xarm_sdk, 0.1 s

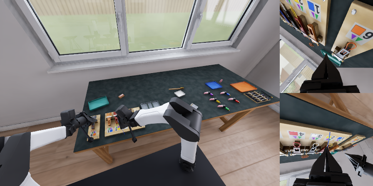R 386 1 65, 56 37 -74, -30 92 24, 1. L 481 172 73, 67 -43 -60, -8 77 -64, 0. Camera 32 -25 710, 69 -22 -69, -30 -95 0
right.set_servo_cartesian([386.4, 1.3, 65.2, 162.2, 38.9, -173.3])
right.set_gripper_position(7)
left.set_servo_cartesian([480.5, 171.5, 73.4, -133.5, 28.8, -147.4])
left.set_gripper_position(0)

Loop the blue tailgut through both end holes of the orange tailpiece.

right.set_servo_cartesian([375.5, 48.1, 60.0, 155.9, 34.7, -188.5])
right.set_gripper_position(0)
left.set_servo_cartesian([480.5, 171.5, 73.2, -133.5, 28.8, -147.4])
